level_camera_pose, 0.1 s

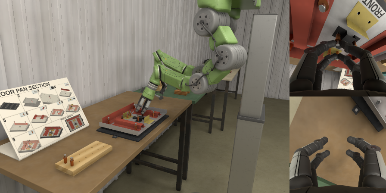R 99 383 1504, 1 100 0, -96 0 -27, 43, tips 19 -30 147, 18 30 147, -18 29 146, -18 -29 146. L -19 424 1223, -42 91 0, 4 1 -100, 5, tips 18 10 146, 18 -11 146, -18 -6 146, -18 6 146. Base. Camera 1352, 1 27 96, 100 -2 0
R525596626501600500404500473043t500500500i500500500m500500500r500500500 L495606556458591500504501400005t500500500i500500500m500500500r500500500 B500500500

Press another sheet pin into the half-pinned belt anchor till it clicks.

R525596626501600500404501473043 L495606556458591500504501400000t500497499i500504499m500504498r500496498
